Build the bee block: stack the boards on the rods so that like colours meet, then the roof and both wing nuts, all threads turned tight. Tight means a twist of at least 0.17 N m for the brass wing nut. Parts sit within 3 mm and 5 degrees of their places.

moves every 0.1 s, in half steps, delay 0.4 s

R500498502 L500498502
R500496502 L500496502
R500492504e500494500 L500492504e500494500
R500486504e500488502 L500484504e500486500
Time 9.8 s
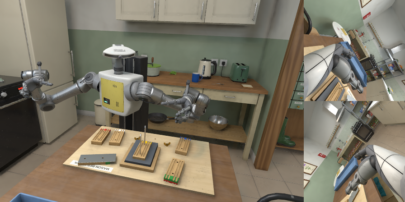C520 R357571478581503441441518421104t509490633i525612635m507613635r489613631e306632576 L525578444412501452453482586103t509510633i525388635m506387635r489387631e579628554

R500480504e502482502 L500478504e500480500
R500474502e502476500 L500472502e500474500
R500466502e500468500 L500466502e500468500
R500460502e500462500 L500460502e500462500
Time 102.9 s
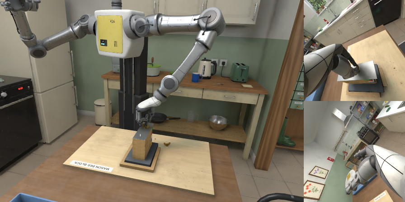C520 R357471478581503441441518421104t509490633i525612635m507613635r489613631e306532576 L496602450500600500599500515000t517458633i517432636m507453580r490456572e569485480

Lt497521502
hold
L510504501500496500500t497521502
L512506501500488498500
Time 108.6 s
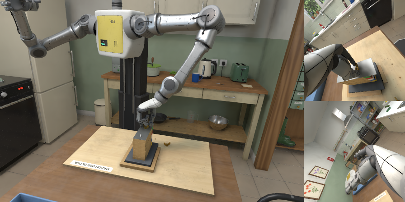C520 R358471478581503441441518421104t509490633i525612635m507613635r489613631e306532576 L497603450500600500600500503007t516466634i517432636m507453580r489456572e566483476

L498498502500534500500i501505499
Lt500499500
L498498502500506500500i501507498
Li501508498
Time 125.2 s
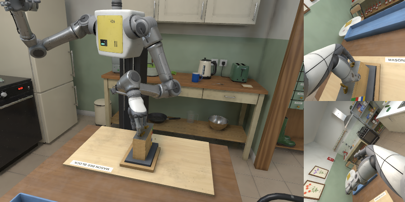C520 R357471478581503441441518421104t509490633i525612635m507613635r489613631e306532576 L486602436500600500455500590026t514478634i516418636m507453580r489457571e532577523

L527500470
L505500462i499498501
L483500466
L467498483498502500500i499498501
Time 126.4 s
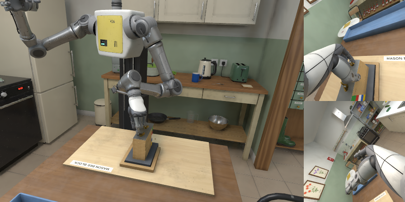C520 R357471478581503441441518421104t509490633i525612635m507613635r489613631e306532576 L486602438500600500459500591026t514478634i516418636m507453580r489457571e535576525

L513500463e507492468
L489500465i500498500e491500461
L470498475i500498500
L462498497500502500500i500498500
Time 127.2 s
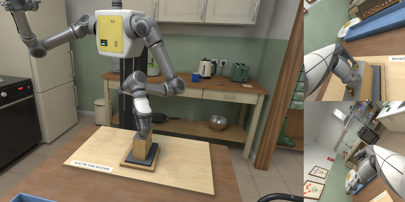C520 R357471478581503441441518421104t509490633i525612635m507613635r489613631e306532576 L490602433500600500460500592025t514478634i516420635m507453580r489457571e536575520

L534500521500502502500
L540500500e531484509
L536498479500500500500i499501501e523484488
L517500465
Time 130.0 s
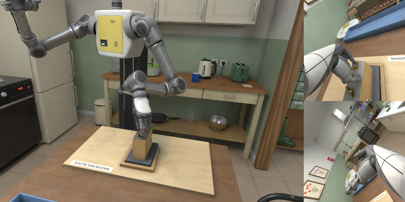C520 R357470478581503441441518421104t509490633i525612635m507613635r489613631e306532576 L492602433500600500462500593025t514478634i516420636m507453580r489457571e539573521

L502500496t502490500
L502498496t501496500i500507499
L502498496t501497500i500505499
L502498496t501497500i500504500
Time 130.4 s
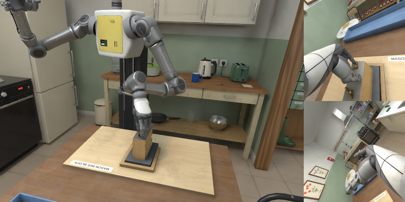C520 R357471478581503441441518421104t509490633i525612635m507613635r489613631e306532576 L492603432500600500462500593021t514475634i517424636m507453580r489457571e539573521

L504498496t500501500i499500500
L504498498t501492498i501508498m500500499r500500499
L502498498500504500500t500499500i500501500m500499500r500499500
L502498500500524500500t500497499i500503499m500499500r500499500
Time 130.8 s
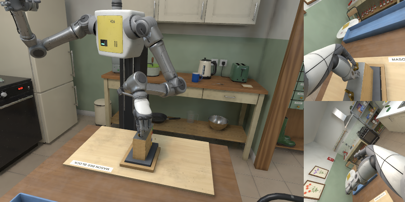C520 R357471478581503441441518421104t509490633i525612635m507613635r489613631e306532576 L492603431500600500462500593010t515469634i517431635m507453580r489457571e539573521

L502500502500546500500t500492498i501508498m500500498r500500498
L502498502500556500500t500502501i500498501m500501500r500501500
L502498502500558502500t499499500i500501500e573442496
L502498502500558502500t500496499i501506498m500500497r500499497
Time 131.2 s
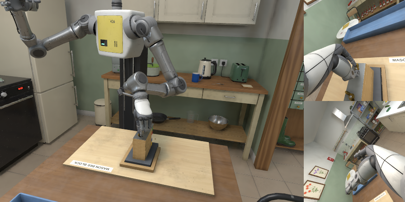C520 R357471478581503441441518421104t509490633i525612635m507613635r489613631e306532576 L493603430500600500466500594004t516464633i517435635m507453580r489456571e542571520

L502498502500558502500t500497499i501505498m500500496r500500497
L502498502500558502500t499499500i500502499r500500497
L502498504500558502500t499501500i500501500m500500497r500500497
L502498504500558502500i500501500r500499498
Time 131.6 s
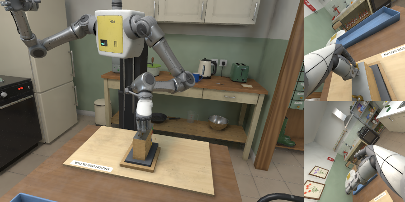C520 R357470478581503441441518421104t509490633i525612635m507613635r489613631e306532576 L493603430500600500501500600003t516464634i517435635m507453580r489457571e553563520

L502498502500558502500i500501500
L502498502500558502500t499501500r500500501
L500498502500558500500i500501499m500500501
L500498502500556500500
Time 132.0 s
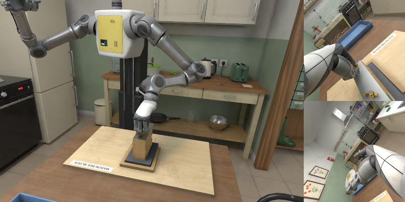C520 R357471478581503441441518421104t509490633i525612635m507613635r489613631e306532576 L493603430500600500548500588003t516463633i517435635m507453575r489456566e569543513

L500498502500554502500i501503499
L500498502500550502500t500496499i501507498m500500499
L502498502500548500500t501491498i502511497m500500497r500499498
L504498500500546500500t501488497i502514496r500499497
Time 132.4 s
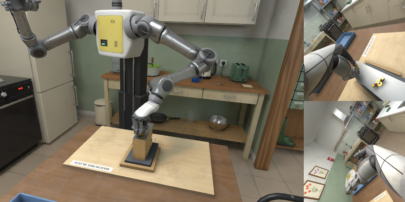C520 R358471478581503441441518421104t509490633i525612635m507613635r489613631e306532576 L493603430500600500577500564004t516464633i517434635m507453574r489456566e574527503

L502498500500542500500t500489497m500500497
L500496502500528500500t500491497i502514496m500500497r500499497
Lt500493498i502512497m500500497r500499497
Lt500496499i502509497m500500497
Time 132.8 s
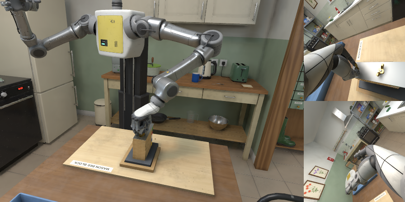C520 R358471478581503441441518421104t509490633i525612635m507613635r489613631e306532576 L493603430500600500595500532004t516464633i517433635m507453574r489456566e572506486

Lt499498500i501508498m500499498
L498498500500500500500t500499500i501507498m500499500
L500500500500478498500t500501500i501505499m500500502r500501503
L498498502500456498500t499505500i500500499m500501508r500502507e517526534
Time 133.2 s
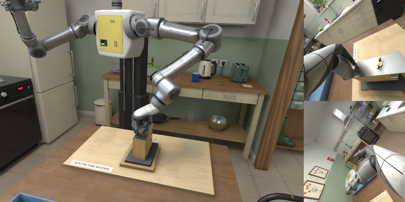C520 R358471478581503441441518421104t509490633i525612635m507613635r489613631e306532576 L493603431500600500599500514003t517462633i516432636m507453570r489454562e570502482

L498494502500452500500t499508501i500496500m500501506r500502509
L500488502500460502500t499507501m499500508
L500482504498474502500m499500506r500500504
L500478504498484500500m500501504r500500502
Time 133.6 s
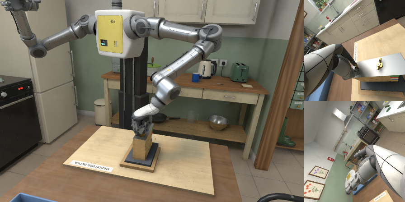C520 R357470478581503441441518421104t509490633i525612635m507613635r489613631e306532576 L493603430500600500598500521004t517462633i516432636m507452569r489454562e570501482

L500482502m500500502
hold
L500498504
hold
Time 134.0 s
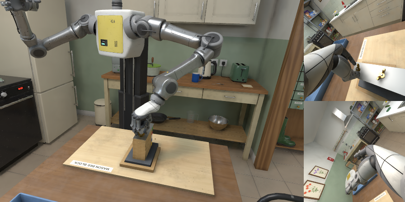C520 R358470478581503441441518421104t509490633i525612635m507613635r489613631e306532576 L493601430500600501587500549013t515470634i517428635m507453578r489456570e575511493

hold
hold
L498498504
hold
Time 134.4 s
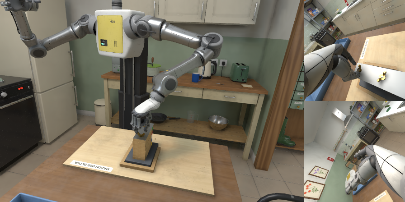C520 R357471478581503441441518421104t509490633i525612635m507613635r489613631e306532576 L493599430500600500586500552013t515471634i517428636m507453580r489456572e576511494

L498498504
hold
hold
L500488504t500501500i500499500
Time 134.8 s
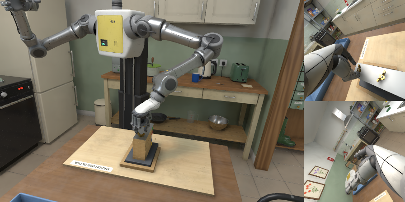C520 R358471478581503441441518421104t509490633i525612635m507613635r489613631e306532576 L493599430500600500586500551013t515471634i517428636m507453580r489456572e576511494

L499478506498500500500t499504500i499495500
L499466516492500501500t499508500i500492500
L500454528486500501500t499510500i500490500
L500446548476500500500t498511500i500489500
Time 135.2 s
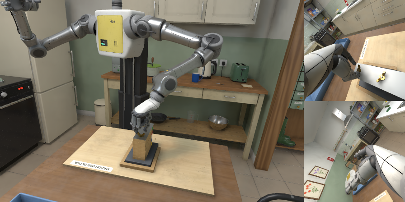C520 R358471478581503441441518421104t509490633i525612635m507613635r489613631e306532576 L493598431500600500586500551014t515471634i517428636m507453580r489456572e576510494

L498442568464500499500t498511500i499489500
L499444584454500500500t499509500i500491500
L498448590448500499500
L501456582452498500500e481576669
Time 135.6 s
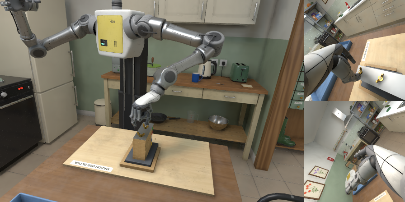C520 R357471478581503441441518421104t509490633i525612635m507613635r489613631e306532576 L493590434500600492586504551027t514479634i517419636m507453580r489456572e578509499

L500466566460498498500e485530623
L498478546472500500500e493500574
L497488530482502500500e494496544
L499494514
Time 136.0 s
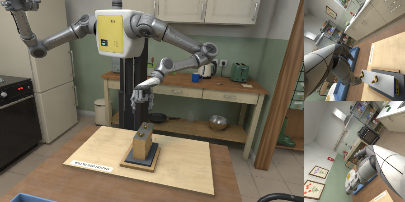C520 R358470479581503441441518421104t509490633i525612635m507613635r489613631e306532576 L493577452500590456585523546042t512489634i516409636m507453580r489456572e581527541

L501498506
hold
hold
hold
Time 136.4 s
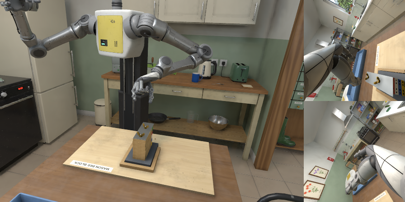C520 R357471478581503441441518421104t509490633i525612635m507613635r489613631e306532576 L493574458500582443586529542043t512490634i516408636m507453580r489456572e580527552

hold
L500500502
hold
hold
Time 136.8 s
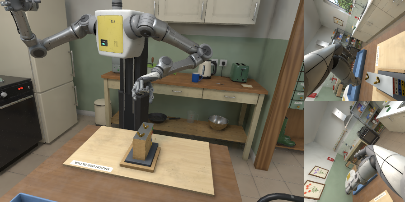C520 R357471478581503441441518421104t509490633i525612635m507613635r489613631e306532576 L493574458500582443586529542043t512490634i516408636m507453580r489456572e580527553

L502498502
hold
hold
hold
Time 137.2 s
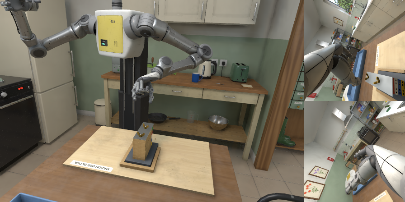C520 R357471478581503441441518421104t509490633i525612635m507613635r489613631e306532576 L493574458500582443586529542043t512490634i516408636m507453580r489456572e580527553

hold
hold
hold
hold
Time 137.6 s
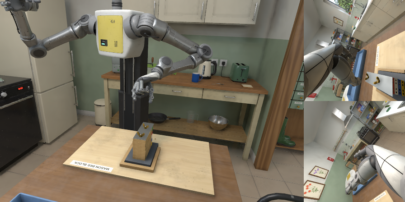C520 R357471478581503441441518421104t509490633i525612635m507613635r489613631e306532576 L493574458500582443586530542043t512490634i516408636m507453580r489456572e580527553

done
